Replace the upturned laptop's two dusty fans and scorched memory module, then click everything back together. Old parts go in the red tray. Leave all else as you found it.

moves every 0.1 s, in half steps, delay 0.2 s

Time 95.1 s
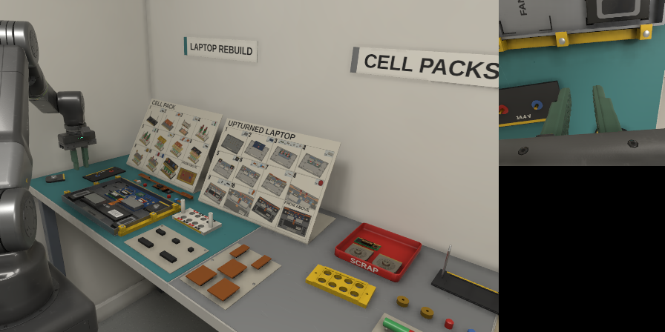C521 R354619547500600500436500423023e362510469

R469498510502510501500
R441498522503518502500
R419498528507526505500
R405498534508530506500
R405498534507532507500
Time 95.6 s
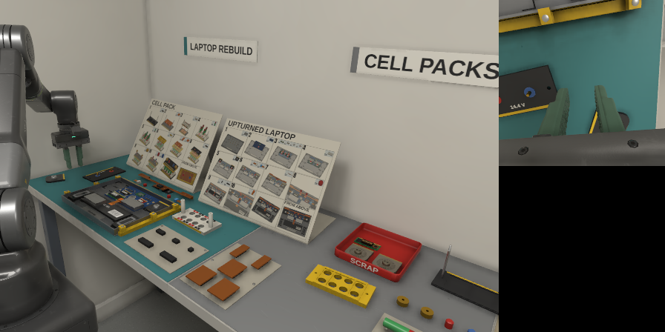C521 R345619551499600502429501430028e358513470

R414500532505530506500
R428508525507528505500
R450528516505516503500
R471542509
R489544505
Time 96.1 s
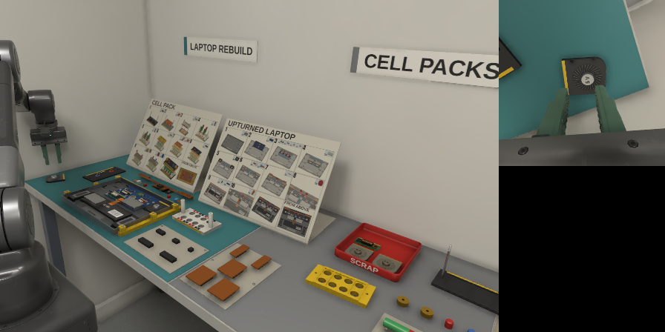C521 R322621560496600509412501452028e347521473

R497536500
R500520497
hold
hold
hold
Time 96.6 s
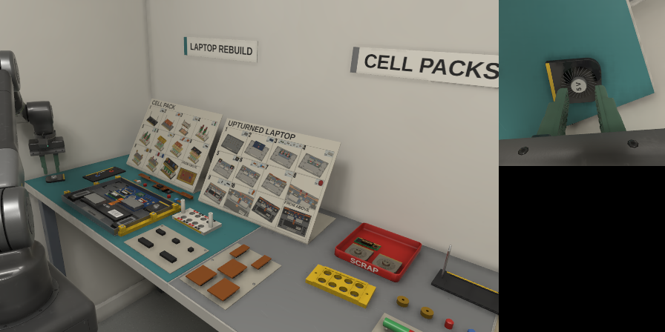C521 R319630561495599509412500452028e344528477

hold
R502498497500502500500
R503498500
hold
R501498498
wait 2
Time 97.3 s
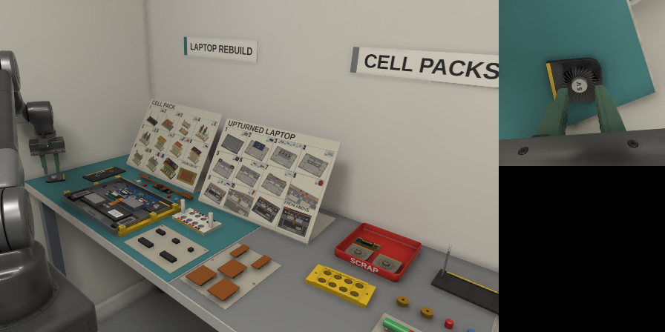C521 R320630561496599509412500453028e344528477

R504508498
R507518497
R507520497
R502518497
hold
hold
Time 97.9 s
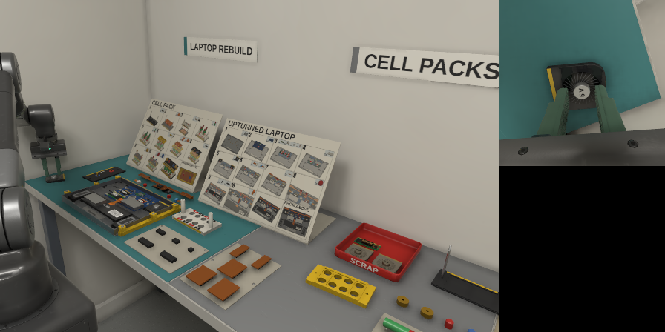C521 R320634561495599509412500453028e344529478

R501498498
R501500498500500500471
hold
hold
hold
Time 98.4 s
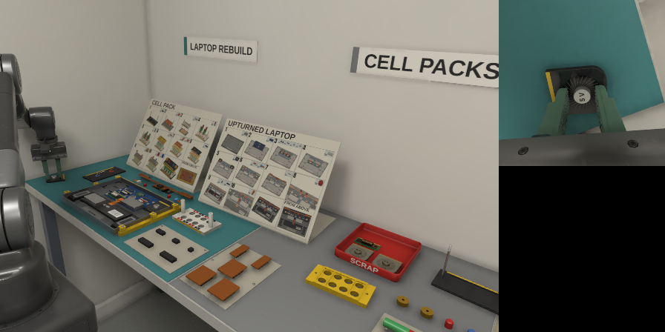C521 R320635561496599509412500453028e344530478

hold
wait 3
R501480498
R501460498
R505436496
R515426493500498500500
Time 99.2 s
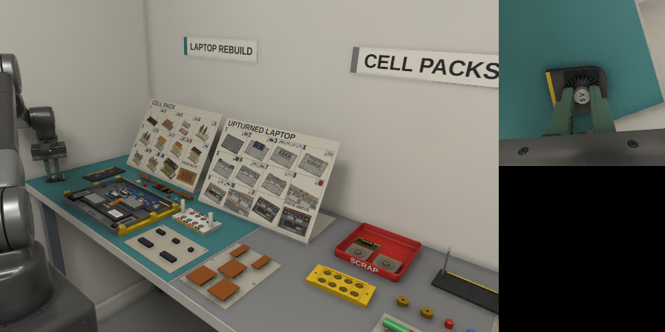C521 R320634561496599509412500453016e344529478

R542442486500492500500
R571468479500486500500
R593486475500484500500
R603496472500482500500
R604500471500482500500
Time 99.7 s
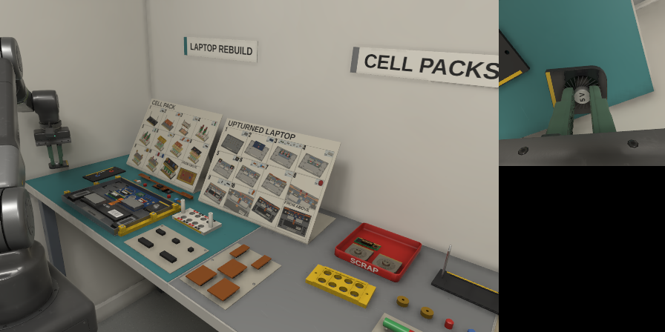C521 R329619559495599509415500448016e351518472

R604498471498482499500
R605498469498482499500
R605498469500482500500
R605498469501482498500
R601500471501482498500
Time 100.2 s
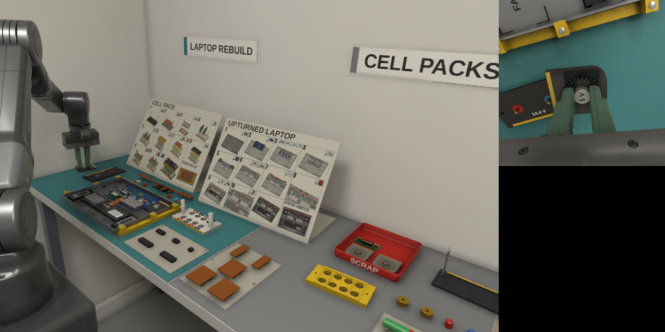C521 R358619551493599507425500434016e365509469

R583506476500486500500
R562516482498490499500
R531526490
R511530495
R501520498
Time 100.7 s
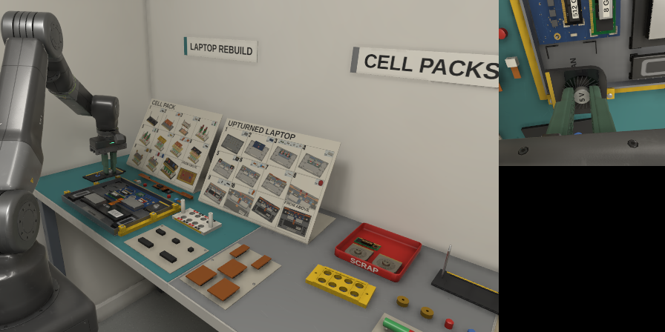C521 R382621544492599507435500424016e378506467

hold
hold
R500496497
hold
hold
R502510497
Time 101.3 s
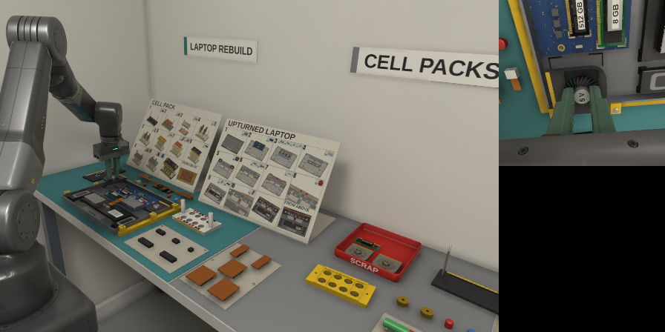C521 R383626544493600506435500424016e378507469

R502522497502498501500
R502526497
R502524497
R501522496
R500516497
hold
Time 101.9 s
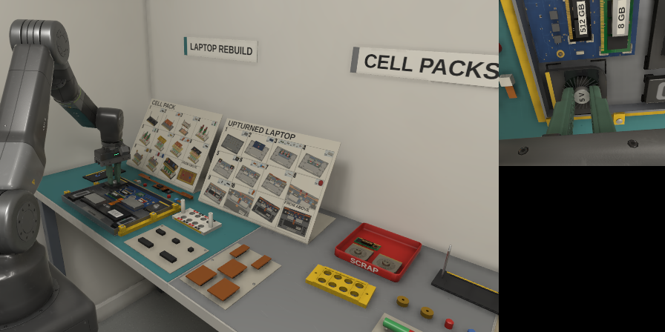C521 R383631544492599507436500423016e378510472

hold
hold
R500500497498500499512
hold
hold
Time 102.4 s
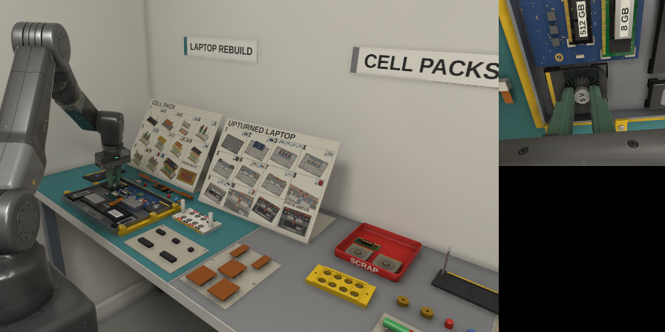C521 R383633544492599507436500423016e378511473

hold
hold
hold
hold
hold
hold
